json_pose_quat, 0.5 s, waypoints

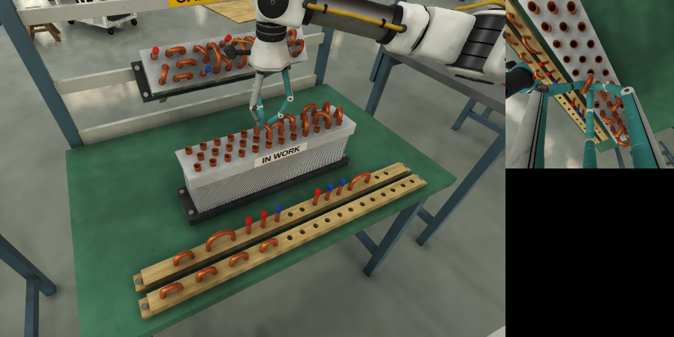R 582 -171 206, 0 0 -100, 49 -87 0, 9, tips 0 -18 199, 6 4 200, -7 4 199. Base. Camera 84 134 620, 62 -34 -70, -46 -89 2
{"arm": {"position": [0.582, -0.171, 0.206], "rotation": [0.002, 0.967, 0.256, 0.000], "gripper": 0.009, "thumb": [0.000, -0.018, 0.199], "index": [0.006, 0.004, 0.200], "middle": [-0.007, 0.004, 0.199]}, "base": [0.000, 0.000, 0.000]}

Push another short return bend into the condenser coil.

{"arm": {"position": [0.584, -0.170, 0.199], "rotation": [0.001, 0.965, 0.260, 0.002], "gripper": 0.005, "thumb": [0.000, -0.016, 0.199], "index": [0.005, 0.002, 0.199], "middle": [-0.007, 0.003, 0.199]}}
